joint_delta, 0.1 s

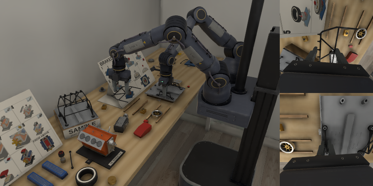R joints -43 63 12 86 -31 51 67, 357 177 49, 1 1 -100, 10 -99 0, 10. L joints 26 32 8 78 -26 66 -93, 502 420 147, -1 0 -100, -99 -12 1, 61. Torso joints 504. Base. Camera -174 1265 751, 47 -72 -50, -84 -53 -3

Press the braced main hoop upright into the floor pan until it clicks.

R499502499498501503501510 L500500500500500500500490 B500500500
